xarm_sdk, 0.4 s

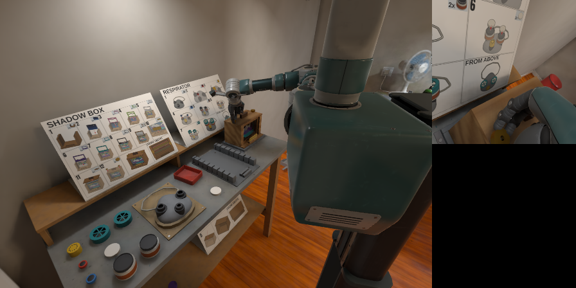R 336 -630 1006, 0 0 -100, 2 -100 0, 16, tips 12 31 124, 24 61 124, 5 64 125, -10 43 56, -22 42 51. Base. Camera 168 385 1447, 22 -84 -50, -97 -23 -4
arm.set_servo_cartesian([336.5, -630.0, 1006.2, 179.8, -0.2, 1.2])
arm.set_gripper_position(144)
arm.move_thumb(11.8, 31.2, 123.6)
arm.move_index(24.4, 61.3, 124.3)
arm.move_middle(5.4, 63.7, 124.6)
arm.move_ring(-10.2, 43.0, 56.2)
arm.move_little(-21.8, 41.5, 51.1)
base.move(0.0, 0.0, 0.0)

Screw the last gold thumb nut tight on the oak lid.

arm.set_servo_cartesian([335.1, -631.3, 1006.3, 179.8, -0.7, 11.7])
arm.set_gripper_position(166)
arm.move_thumb(11.1, 29.4, 124.1)
arm.move_index(24.6, 62.8, 123.6)
arm.move_middle(5.6, 65.9, 125.4)
arm.move_ring(-10.6, 42.6, 55.8)
arm.move_little(-21.4, 41.5, 51.0)
base.move(0.1, 0.0, 0.0)
